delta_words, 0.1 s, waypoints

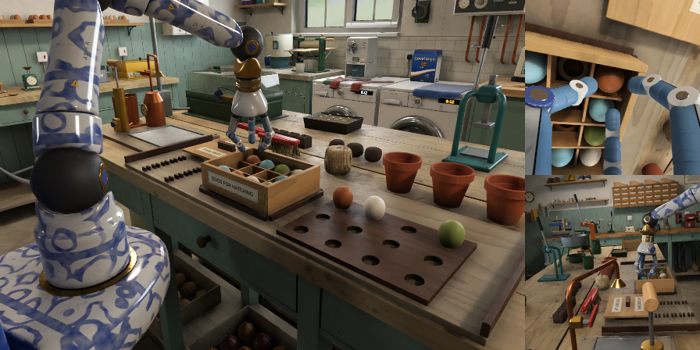R -33 276 926, 1 98 22, 87 -11 48, 38, tips 0 -27 146, 24 13 147, -24 14 147. Base. Camera 386, -1 36 93, 100 2 0

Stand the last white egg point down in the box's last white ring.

R right 2 tipaway 0 open 2t500498500i502501500m500500500 B500500500
